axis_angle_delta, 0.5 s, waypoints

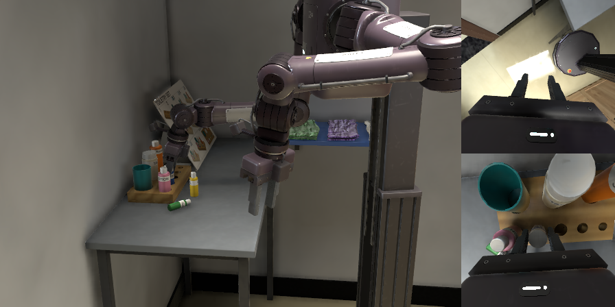R 529 -288 65, 25 -6 -97, -22 -97 0, 39. L 306 360 233, 11 -13 -98, -76 -65 0, 41. Base. Camera 440 1358 688, -7 -94 -32, -100 8 -2

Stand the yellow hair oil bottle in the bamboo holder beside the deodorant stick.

right position: -1.7 0.4 4.5; rotation: -0.04 0.16 -0.99 0.5
left position: 0.0 0.0 0.0
base: 0.0 0.0 0.0
